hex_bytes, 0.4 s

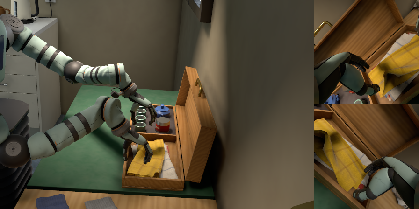R -23 626 985, -2 100 0, 100 2 0, 51, tips 13 8 104, 18 71 105, 4 72 105. L -9 578 1163, 4 100 -7, -100 4 -1, 46, tips 13 -10 104, 18 -68 105, 3 -68 105. Base. Camera 1483, 3 40 92, 100 -8 0

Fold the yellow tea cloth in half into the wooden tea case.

7D59EE84A73781280162D8028098037F980E8008007FF8008008008008008008006F1800800800800800800800800800800800800
